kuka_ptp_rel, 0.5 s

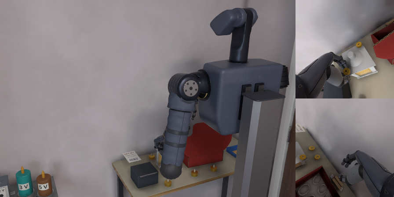R joints 72 38 -96 101 42 -52 56, 555 -86 1041, 0 0 -100, 91 42 0, 29, tips 15 25 125, 24 69 126, 6 69 125, -10 40 66, -21 39 60. L joints -11 13 -25 115 -16 -70 40, 406 147 915, 0 0 -100, -99 -17 0, 26, tips 15 -26 124, 24 -67 125, 7 -68 125, -10 -40 66, -21 -39 60. Torso joints 899. Camera -878 738 1721, 88 -34 -33, -36 -93 0

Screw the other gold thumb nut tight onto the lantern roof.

R: PTP_REL {A1 -0.01, A2 0.15, A3 0.00, A4 0.04, A5 0.04, A6 0.13, A7 -0.07}
R: GRIP(29.3)
L: PTP_REL {A1 0.17, A2 -0.31, A3 -0.17, A4 -0.07, A5 -0.28, A6 -0.23, A7 -0.05}
L: GRIP(19.0)
L: SET_thumb({thumb_x -0.2, thumb_y -3.9, thumb_z -0.1})
L: SET_index({index_x 0.0, index_y 4.1, index_z 0.0})
L: SET_middle({middle_x 0.0, middle_y 4.3, middle_z 0.1})
